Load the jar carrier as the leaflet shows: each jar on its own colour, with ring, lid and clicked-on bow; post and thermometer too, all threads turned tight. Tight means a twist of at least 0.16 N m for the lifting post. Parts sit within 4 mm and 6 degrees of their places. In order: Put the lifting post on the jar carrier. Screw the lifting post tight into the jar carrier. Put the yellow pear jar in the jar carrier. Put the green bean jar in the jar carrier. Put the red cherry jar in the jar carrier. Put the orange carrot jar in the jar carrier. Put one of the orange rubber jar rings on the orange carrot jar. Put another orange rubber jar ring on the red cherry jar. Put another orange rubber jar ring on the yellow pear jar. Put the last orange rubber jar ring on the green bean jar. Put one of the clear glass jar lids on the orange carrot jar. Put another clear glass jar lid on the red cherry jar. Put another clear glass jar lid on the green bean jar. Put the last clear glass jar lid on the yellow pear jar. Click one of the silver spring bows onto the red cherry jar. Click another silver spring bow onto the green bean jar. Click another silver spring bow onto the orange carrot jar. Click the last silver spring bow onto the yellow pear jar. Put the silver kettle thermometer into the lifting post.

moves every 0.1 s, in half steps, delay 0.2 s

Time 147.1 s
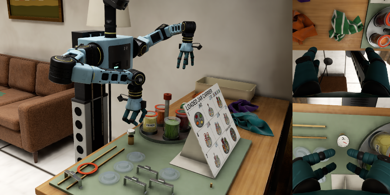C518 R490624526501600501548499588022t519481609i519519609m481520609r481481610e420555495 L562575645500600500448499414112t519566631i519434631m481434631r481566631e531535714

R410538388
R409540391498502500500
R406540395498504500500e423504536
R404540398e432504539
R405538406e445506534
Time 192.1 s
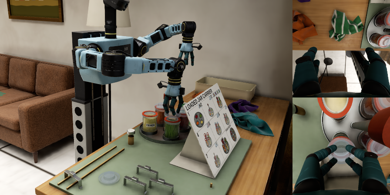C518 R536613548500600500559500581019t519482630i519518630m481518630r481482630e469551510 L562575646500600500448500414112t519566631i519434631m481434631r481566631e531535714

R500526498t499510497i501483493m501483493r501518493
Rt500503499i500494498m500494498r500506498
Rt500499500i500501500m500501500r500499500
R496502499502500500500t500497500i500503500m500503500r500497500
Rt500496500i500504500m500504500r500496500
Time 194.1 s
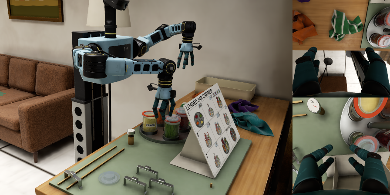C518 R522612529501600500558499581039t519472631i519528631m481527631r481473631e450551499 L562575645500600500448499414112t519566631i519434631m481434631r481566631e531535714

R408534385
R408536385498498502500
R408540385
R408542387
R408542387498498500500
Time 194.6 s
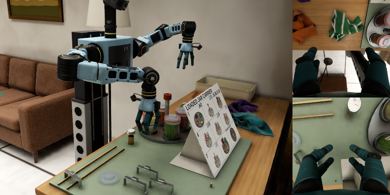C518 R504617505501600500558499582039t519472631i519528631m481528631r481472631e428553495 L562575645500600500448500414112t519566631i519434631m481434631r481566631e531535714

R410542388
R410544388
R413544390
R415544394
R421542403498498500500
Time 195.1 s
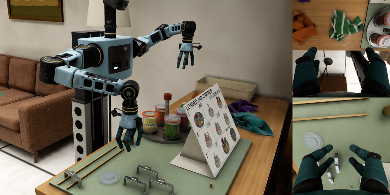C518 R486626482501600501557499582039t519472631i519528631m481528631r481472631e412556496 L562575645500600500448500414112t519566631i519434631m481434631r481566631e531535714

R437538422
R453530444
R474518468
hold
hold
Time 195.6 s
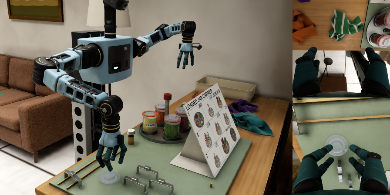C518 R472635464500600501556499583039t519472631i519528631m481528631r481472631e407558498 L562575645500600500448500414112t519566631i519434631m481434631r481566631e531535714

hold
hold
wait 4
R501498504
hold
hold
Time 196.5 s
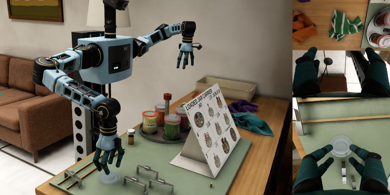C518 R470636462500600500556500583039t519472631i519528631m481528631r481472631e406558498 L562575645500600500448500414112t519566631i519434631m481434631r481566631e531534714

hold
hold
R500510500
R500522500
R500536500
R498542500e519502492
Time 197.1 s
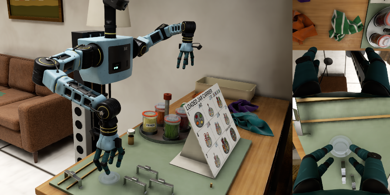C518 R471636462500600500556500583039t519472631i519528631m481528631r481472631e407558498 L562575645500600500448500414112t519566631i519434631m481434631r481566631e531534714

R498540500
R498530500
R498518502500500500500
hold
hold
